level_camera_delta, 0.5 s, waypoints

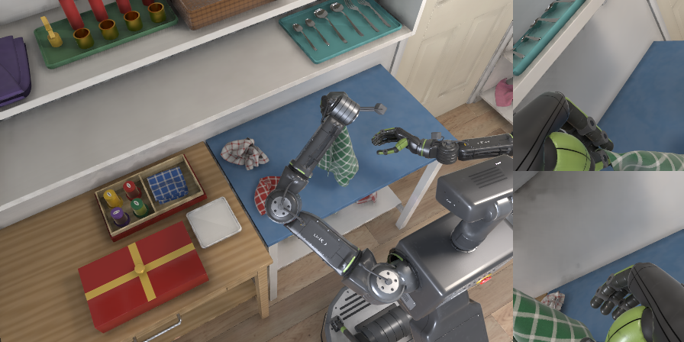R 379 1203 869, -92 35 -17, -19 -3 98, 35, tips 15 22 124, 21 71 125, 4 72 125, -13 72 122, -28 74 110. L 215 1021 847, 2 99 11, -2 11 -99, 0, tips 14 -40 125, 23 -51 126, 4 -50 126, -13 -47 121, -27 -49 109. Base. Camera 2206, -3 84 54, 100 4 0

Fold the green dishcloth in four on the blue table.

R495500500494505513499t500500500i500500500m500501500r500500500l500500500 L497470503496482501500t502484495i498510496m500504498r500500500l500500500 B500500500
